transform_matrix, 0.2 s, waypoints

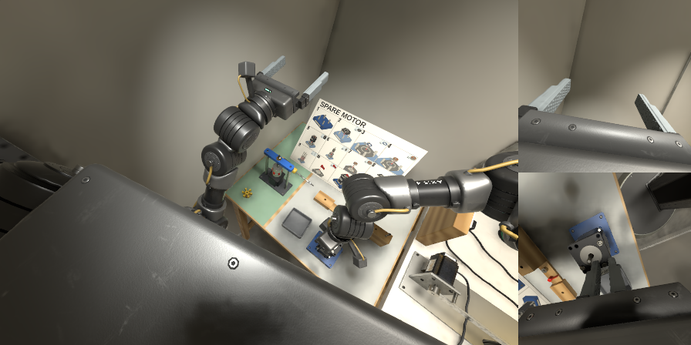R 339 -101 115, 0 0 -100, -89 45 0, 14. L 544 138 522, 93 -30 20, -32 -95 7, 110. Base. Camera 112 30 770, 48 24 -85, 44 -90 0
right matrix: -0.453 -0.891 0.004 0.339 -0.891 0.453 0.004 -0.101 -0.005 -0.002 -1.000 0.115; gripper: 0.014
left matrix: -0.172 -0.316 0.933 0.544 0.132 -0.946 -0.296 0.138 0.976 0.073 0.204 0.522; gripper: 0.110
base: 0.000 0.000 0.000

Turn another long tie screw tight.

right matrix: 0.070 -0.998 0.001 0.339 -0.998 -0.070 0.005 -0.100 -0.005 -0.002 -1.000 0.115; gripper: 0.015
left matrix: -0.171 -0.316 0.933 0.544 0.133 -0.946 -0.296 0.138 0.976 0.073 0.204 0.522
